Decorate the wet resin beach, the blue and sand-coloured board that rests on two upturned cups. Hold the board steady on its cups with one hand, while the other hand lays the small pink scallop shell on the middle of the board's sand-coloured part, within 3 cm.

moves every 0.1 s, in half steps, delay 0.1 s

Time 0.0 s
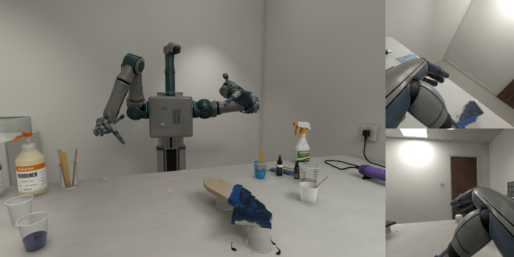C507 R422536472566550444476443421093t515490622i521603619m504605623r487605619l472601598e426453539 L547504469458542419412502547093t515510622i521397619m504395623r487394619l472398598e591508590

hold
Rm500499500
Ri498500500m500485501r500493502l500498501
Ri496500500m500461494r500464501l501481507
Ri495500500m501443477r501442485l504457503
Rm502450466r503440464l509440482
Rm502472471r504463462l509453467
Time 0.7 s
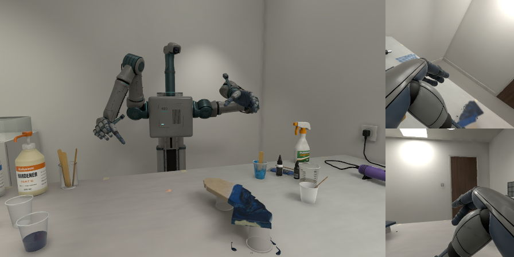C507 R422536472566550444476443421074t515490622i517603619m505555610r487557614l474569605e426453539 L547504469458542419412502547093t515510622i521397619m504395623r487394619l472398598e591508590

Rr503485473l507476471
Rm501497494l502495488
Rr500499495l501499498
Rm500499499l501499498e477492507
Rr500499498e442484518
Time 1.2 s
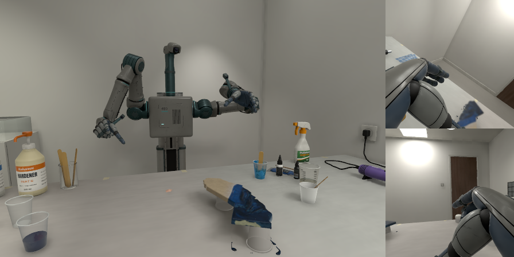C507 R422536472566551444476443421065t515490622i516603619m507537587r491532580l481533574e426453539 L547504469458542419412502547093t515510622i521397619m504395623r487394619l472398598e591508590

R497502501l501499498e419482525
Rr500500499l501500498e412486528
Re412490532
Re415498534
Re417504535
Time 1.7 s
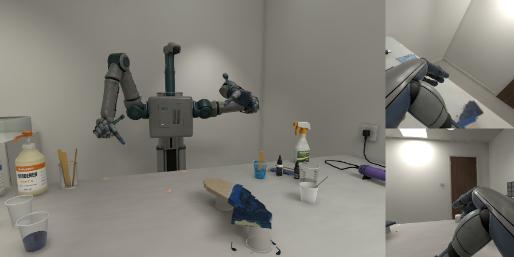C507 R422536472566550444476443421065t515490622i516603619m506536587r491531578l481532571e405450545 L547504469458542419412502547093t515510622i521397619m504395623r487394619l472398598e591508590

R499502502e417510535
Re419516535
R503502499502500501500t500509500i499493502e435518528 L499502497499502497500
R510506495502502501500t500512500i499489503e475510506 L498508485499506487500
R521510489503504502500t500511500i500490503e519498481 L497514470499512476500
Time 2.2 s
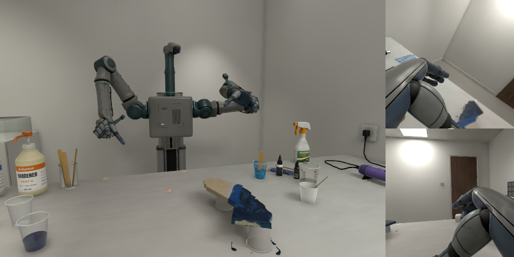C507 R423536471566550444476443421054t515498622i515597620m506536587r491531578l481532571e383454554 L547504468458543420413506549093t515510622i521397619m504395623r487394619l472398598e591507589

R534514483507506504500t500509497i500491499e552490466 L494522456499518464500
R540516480510508504500t500511489i500489489e567488461 L492528448499524457500
R542520482510508504500t500510487i501488484e560492469 L491528447498526454500
R541518483510510506500t501510488i501491486 L491526450497524456500
R541518483512512507500t501505494i501497493 L490526449497524456500
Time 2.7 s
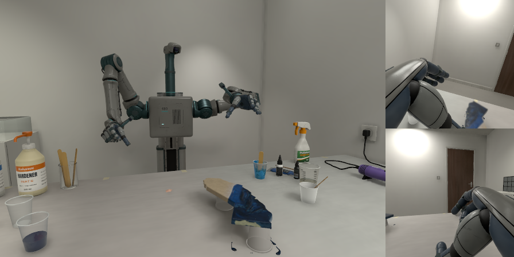C507 R432541467560557444473448419031t515513611i516581610m506536587r491531578l481532571e395452546 L545511456461557427431534564093t515510622i521397619m504395623r487394619l472398598e590501583

R543518484512512507500t500501499i499500500 L490528449498524454500
R541518483514512508500t500504499i501497498m500499498r500499498l501500499 L490528449498524454500
R541520483514514508500t500501500i500499500m500500499r500500499l501500500e539498491 L490528449497524456500
R543520484516514508500t500504499i500497499m500500499r500500498l501500499e540498492 L490528449495526455500
R540518485516514508500t500500499i500501500m500501501r500500501l500500501 L490528449497524456500
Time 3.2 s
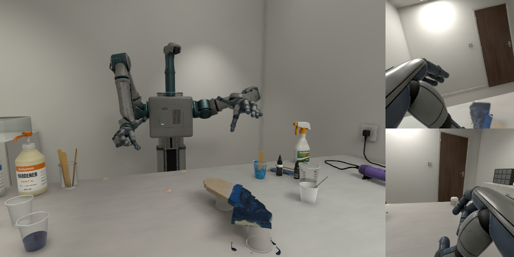C507 R444547462548569446466458416023t516518607i516577606m506536586r491531577l482532570e410451542 L542520441474571434472560575093t515510622i521397619m504395623r487394619l472398598e585492569

R542520486517516511500 L490530449498524454500
R542520486517516511500m500500501 L489530450497524456500
R543518484518516509500 L489530450495524455500
R543518484518518509500r500500499 L489532450496526453500
R542520486519518512500e560512502 L489532450498524454500
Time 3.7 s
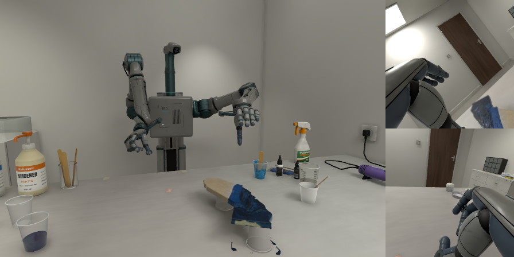C507 R454553459535580452458467415024t516518606i516578605m506536587r491531579l481532571e425451543 L539528429489576436513564575093t515510622i521397619m504395623r487394619l472398598e579489558

R542522486519518512500e545516495 L489532450497524456500
R542522486520518510500e540518489 L487532452497524456500
R542522486521518511500e534522483 L487534452498524454500
R541524488521520511500e521526473 L489534453497524456500
R541524488521520511500e512532462 L489536453497524456500
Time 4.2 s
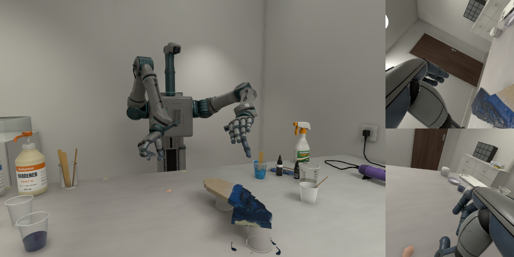C507 R465559456518591463446478419024t516518606i516578605m506536587r491531578l481532571e438455541 L537538415507576435556550566093t515510622i521397619m504395623r487394619l472398598e569490543

R541524488521520511500e507538455 L491540454497524456500
R541526488523520512500e507546450 L490540456497524456500
R542528489522520514500e515556450 L490542459498524454500
R539526491522518514500e520558456 L491540461497522456500
R533522492521516511500e521558463 L491536466496520462500
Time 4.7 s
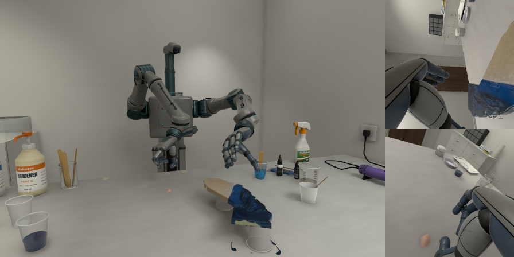C507 R477567453500599484432488428024t516518606i516578605m506536587r491531578l481532571e443471526 L534550402524566429587517546093t515510622i521397619m504395623r487394619l472398598e554502528

R528518494516514508500e518552471 L493532474499516468500
R522514495512512507500e515544479 L496524481499512476500
R515510495507508504500e511532486 L497516489498508485500
R507506497503504502500 L499508497500504493500
L500502500
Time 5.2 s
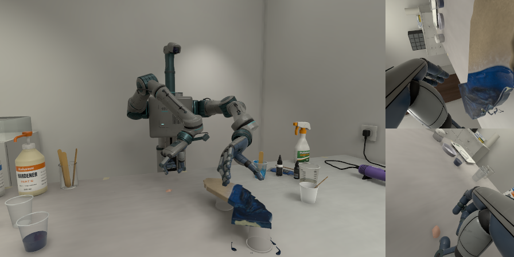C507 R482571453493600495426491433024t516518606i516578605m506536587r491531578l481532571e446481521 L533555397529560426593500536093t515510622i521397619m504395623r487394619l472398598e546508523

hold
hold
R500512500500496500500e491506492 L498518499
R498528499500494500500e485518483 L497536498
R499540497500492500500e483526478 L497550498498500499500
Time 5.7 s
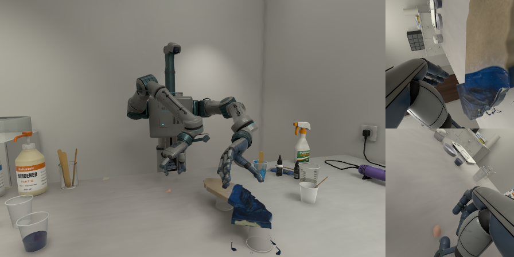C507 R482573453493600494427491432024t516518606i516578605m506536587r491531578l481532571e446482520 L533558397529561426593500536093t515510622i521397619m504395623r487394619l472398598e546509523

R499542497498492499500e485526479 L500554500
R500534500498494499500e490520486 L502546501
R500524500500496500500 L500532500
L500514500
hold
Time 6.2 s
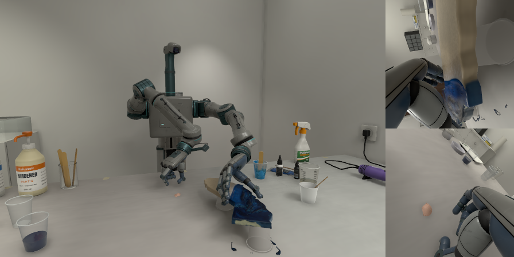C507 R482581452494600494431491428024t516518606i516578605m506536587r491531578l481532571e443488516 L533569397529560425593500536093t515510622i521396619m504395623r487394619l472398598e544518522

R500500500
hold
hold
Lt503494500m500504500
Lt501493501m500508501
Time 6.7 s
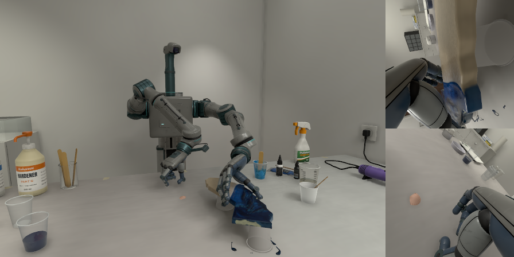C507 R482581452494600494431491428024t516518606i516578605m506536587r491531578l481532571e443488516 L533569397529560425593500536093t515510622i521396619m504395623r487394619l472398598e544518522

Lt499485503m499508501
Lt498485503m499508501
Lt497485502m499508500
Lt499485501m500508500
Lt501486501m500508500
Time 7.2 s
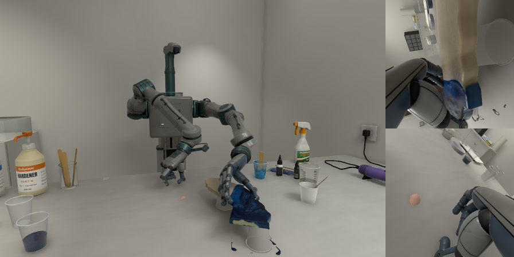C507 R482581452494600494431491428024t516518606i516578605m506536587r491531578l481532571e443488516 L533569397529560425593500536077t512493625i521395618m503407624r487394619l472398598e544518522

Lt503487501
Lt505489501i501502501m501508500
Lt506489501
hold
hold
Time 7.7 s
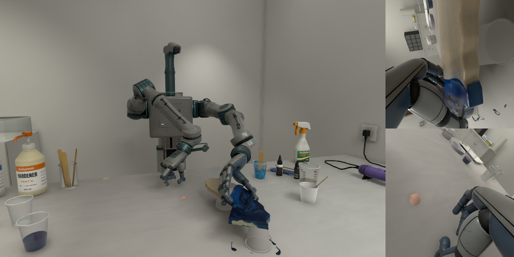C507 R482581452494600494431491428024t516518606i516578605m506536587r491531578l481532571e443488516 L533569397529560425593500536075t515492626i522395619m503408624r487394619l472398598e544518522

hold
R502500497
R510496487500496500500
R522492476500492500500
R535492463500490500500
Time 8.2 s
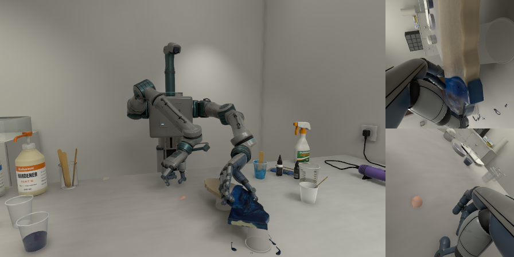C507 R484580451494600493432491427024t516518606i516578605m506536587r491531578l481532571e443488516 L533569397529560425593500536071t516490626i522395619m503412624r487394619l472398598e544518523

R543496454500488500500e517546492
R539502456500488500500e515552491
R532508464500490500500
R527510472498492499500
R520510479
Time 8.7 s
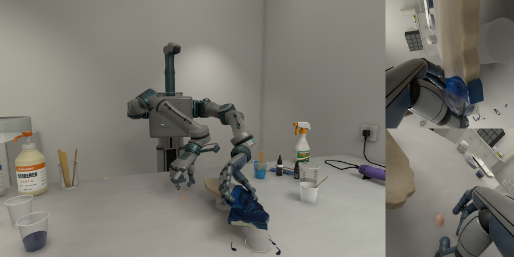C507 R494581440495600493440491420024t516518606i516578605m506536587r491531578l481532571e449502515 L533569397529560425593500536071t516490626i522395619m503412624r487394619l472398598e544518523

R507506488500498500500
R502504497500498500500
hold
hold
hold
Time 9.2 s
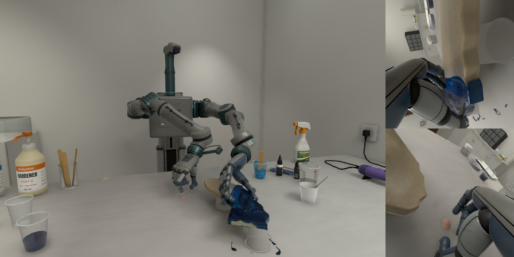C507 R495581438495600493441491420024t516518606i516578605m506536587r491531578l481532571e450504515 L533569397529560425593500536071t516490626i522395619m503412624r487394619l472398598e544518523

hold
R498502496
R497504493
R494506491
R494508491
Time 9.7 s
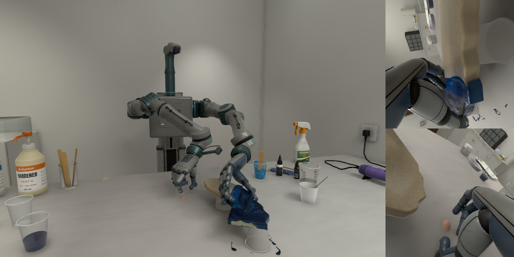C507 R495582437495600493441491420024t516518606i516578605m506536587r491531578l481532571e450504515 L533569397529560425593500536071t516490626i522395619m503412624r487394619l472398598e544518523

R494508491
R495506492
R494506491
R494506491
R495508492
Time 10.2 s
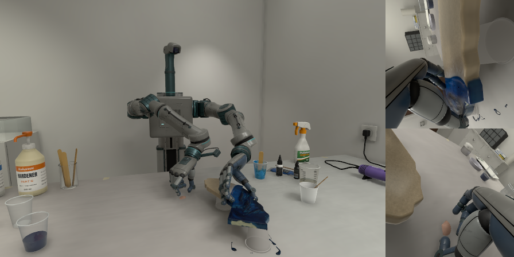C507 R493583436495600493441491420024t516518606i516578605m506536587r491531578l481532571e450506515 L533569397529560425593500536071t516490626i522395619m503412624r487394619l472398598e544518523

R494510494
R493510496
R492510497
R492510497
R493510496
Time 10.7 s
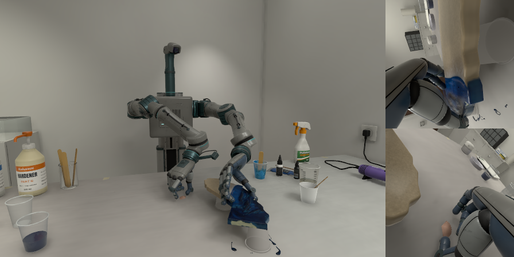C507 R491586435495600493441491420024t516518606i516578605m506536587r491531578l481532571e449507514 L533569397529560425593500536071t516490626i522395619m503412624r487394619l472398598e544518523

R501502498 L501502498500500500500
hold
hold
hold
Rt501500500
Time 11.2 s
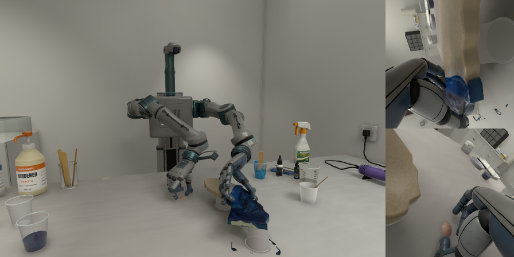C507 R491586434495600493441492420024t516518606i516578605m506536587r491531578l481532571e449507514 L533568397529559425593501536071t517490626i522395619m503412624r487394619l472398598e544518523

hold
hold
hold
hold
hold
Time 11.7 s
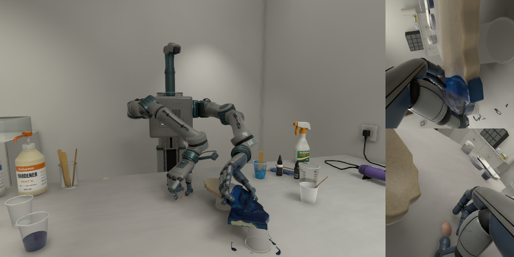C507 R491586434495600493441491420024t516519606i516578605m506536587r491531578l481532571e449507514 L533568397529559425593501536071t517490626i522395619m503412624r487394619l472398598e544518523

hold
hold
R499504497
hold
hold
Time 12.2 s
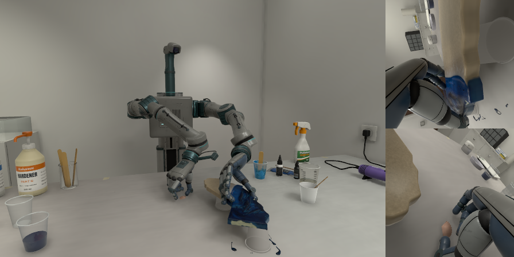C507 R491586434495600493441491420024t516518606i516578605m506536587r491531578l481532571e449508514 L533568397529559425593501536071t517489626i522395619m503412624r487394619l472398598e544518523

Ri502498501
hold
Ri502498501
Ri502498501
hold
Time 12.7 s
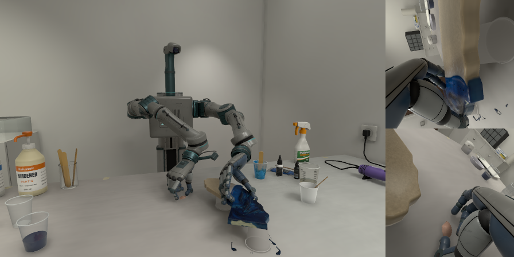C507 R491586434495600493441492420022t516519606i519576607m506536587r491531578l481532571e449508514 L533568397529559425593501536071t517489626i522395619m503412624r487394619l472398598e544518523

Ri501498501
Ri501498501
Ri501498501
Ri501498501
Ri501498501
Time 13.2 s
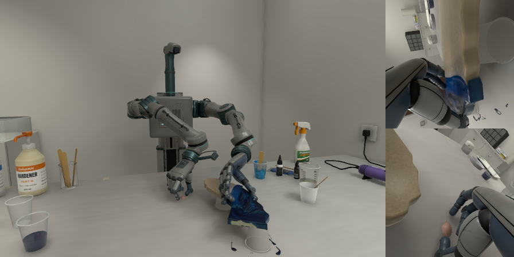C507 R491586434495600493441492420021t516519606i521573608m506536587r491531578l481532571e449508514 L533568397529559425593501536071t517489626i522395619m503412624r487394619l472398598e544518523

Ri501497501
Ri501497500
R501506498502500501500i501492499
R499508497509500494500i501492499
R498512496516500489500i501492498
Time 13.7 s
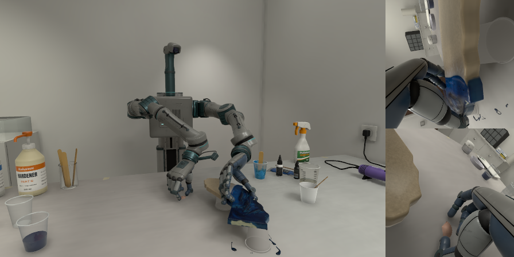C507 R491586434496600494441493419017t516519606i522566608m506536587r491531578l481532571e449508514 L533568397529559425593501536071t517489626i522395619m503412624r487394619l472398598e544518523

R498512496513500491500i500492498
R500510500i499493498
Ri499495500
Ri499497500
Ri499497500
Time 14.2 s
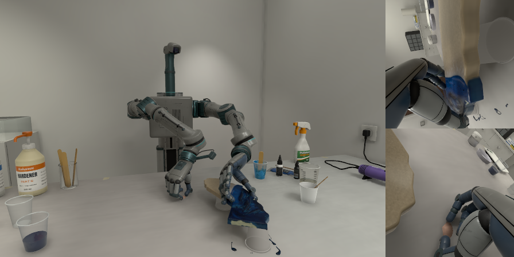C507 R491587434501600501441502419012t516519606i522556606m506536587r491531578l481532571e447509513 L533568397529559425593501536071t517489626i522395619m503412624r487394619l472398598e544518523

Ri500497499
hold
hold
Ri500498499
hold
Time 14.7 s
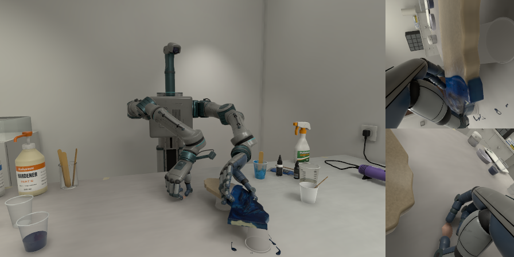C507 R491587434501600501441502419012t517519606i522555606m506536587r491531578l481532571e447509513 L533568397529559425593501536071t517489626i522395619m503412624r487394619l472398598e544518523

hold
R502510501504500498500
R500510500508500495500
R502510501507500497500
hold
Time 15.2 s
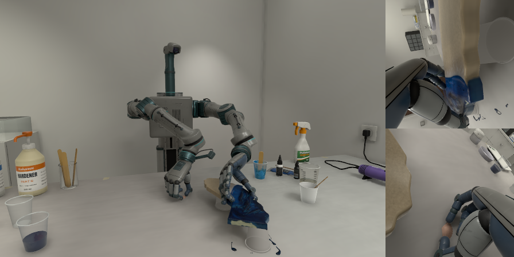C507 R491587434504600504441506420012t517518606i522555605m506536587r491531578l481532571e446510512 L533568397529559425593501536071t517489626i522395619m503412624r487394619l472398598e544518523

hold
Ri499495500
hold
hold
Ri499496500
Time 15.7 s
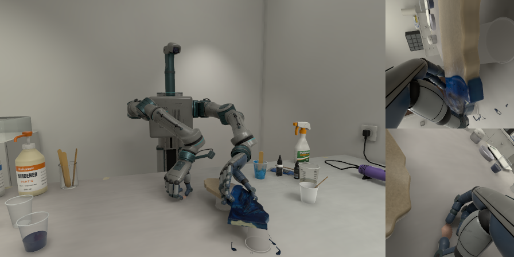C507 R491587434504600504441506420013t517517607i522553606m506536587r491531578l481532571e446510512 L533568397529559425593501536071t517489626i522395619m503412624r487394619l472398598e544518523

Rt500502499
R502512504
hold
Ri500496499
hold
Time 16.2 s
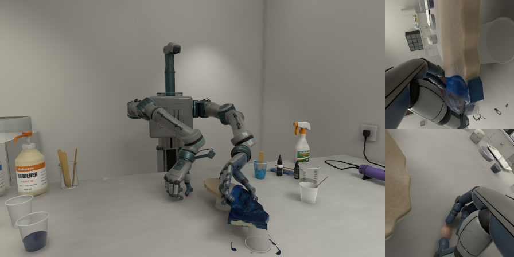C507 R491586433504600504441506420013t517517607i521553607m506536587r491531578l481532571e446510513 L533568397529559425593501536071t517489626i522395619m503412624r487394619l472398598e544518523

hold
hold
R502512504498500503500
R504512505493500507500
R502512504494498506500t499502499
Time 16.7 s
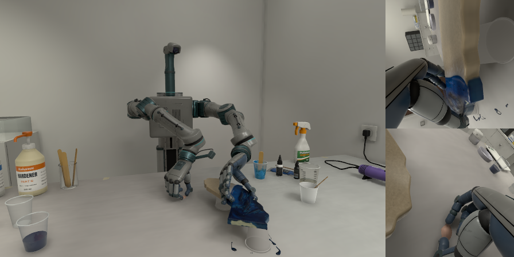C507 R491586434502600502440503420013t517517607i522553607m506536587r491531578l481532571e446510513 L533568397529559425593501536071t517489626i522395619m503412624r487394619l472398598e544518523

Rt499502499
R501514503502500501500i499495498
hold
hold
R501502498500500500500i500495497 L501502498
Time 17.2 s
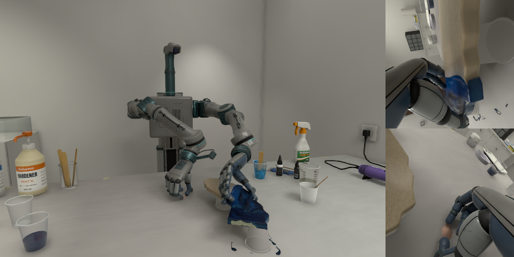C507 R491586434501600500441500420013t516517607i521553607m506536587r491531578l481532571e447509513 L533568397529559425593501536071t517489626i522395619m503412624r487394619l472398598e544518523

Ri500494497
hold
hold
Lt498492500
R498502499 Lt497492500
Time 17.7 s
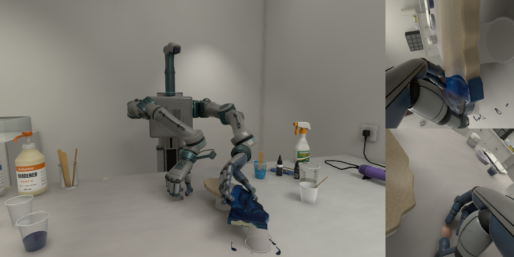C507 R491586434501600500441500420013t516517607i522553608m506536587r491531578l481532571e447509513 L533568397529560425593500536071t517489626i522395619m504412624r487394619l472398598e544517523

R498498499498498499500 Lt496491500
R498492499 Lt496491500
R498486499497496498500
R500478500494492494500 Lt499492500
R501466498491488492500
